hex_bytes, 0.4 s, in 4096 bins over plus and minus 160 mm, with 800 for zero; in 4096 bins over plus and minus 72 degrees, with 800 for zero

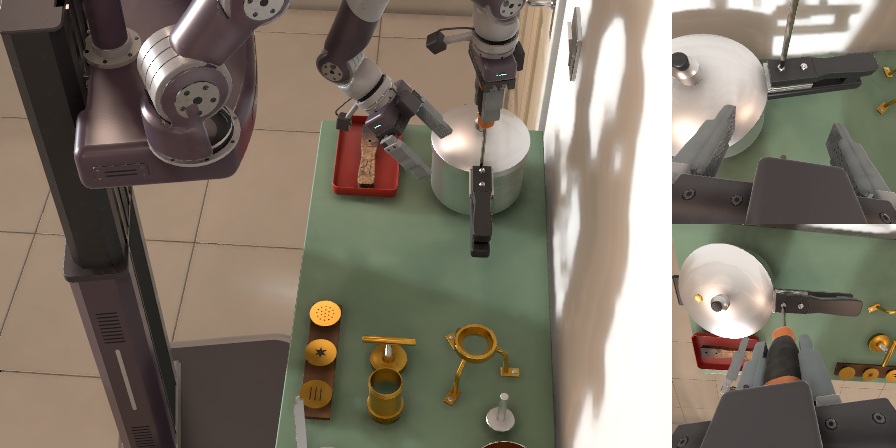R 213 1234 1296, 0 100 0, 17 0 -98, 30. L 132 1359 1320, 68 68 -29, -39 1 -92, 93. Base. Camera 1534, -2 76 65, 100 2 0

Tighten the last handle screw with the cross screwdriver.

8038127F67FE801279C75800800800800800800036800800800
